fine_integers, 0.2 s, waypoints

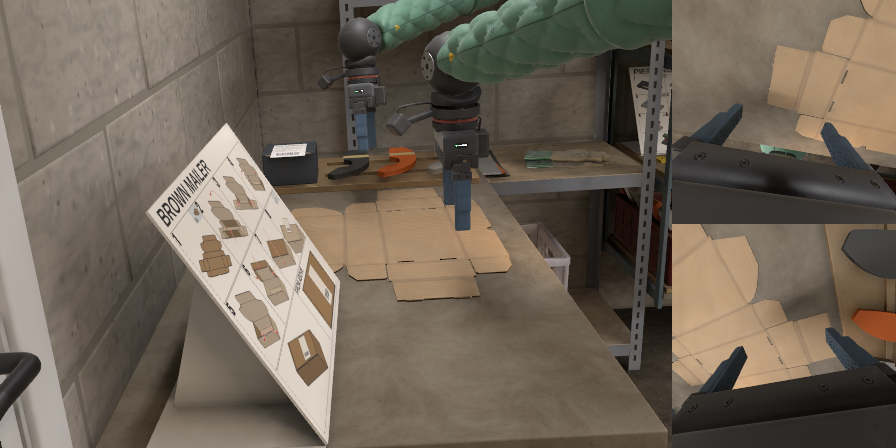R 805 -298 126, -2 17 -98, -17 -97 -17, 110. L 691 169 127, 0 0 -100, 0 -100 0, 110. Base. Camera 837 1195 463, 3 -95 -32, -100 -1 -6
80545,-29845,12597,-29611,2435,511,11000,69137,16882,12724,-31379,9,20,11000,0,0,0

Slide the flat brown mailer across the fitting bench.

80988,-31652,12529,-30643,1038,245,11000,69127,16874,12752,-31382,9,25,11000,5,16,0
